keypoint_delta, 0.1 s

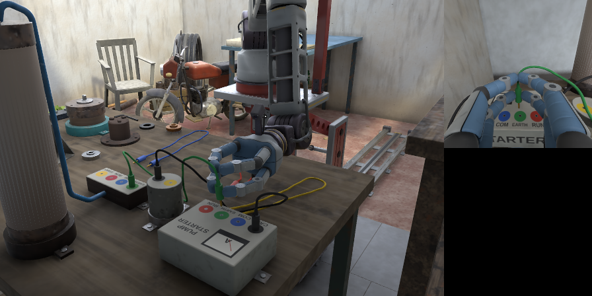R -2 272 544, -56 0 -83, -83 4 56, 0, tips 18 -6 146, 18 7 147, -18 12 147, -18 -12 147. Camera 395, 0 38 93, 100 1 0

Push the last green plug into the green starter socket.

R494510505518494491509493493t500502499i500497499m500494498r500505498
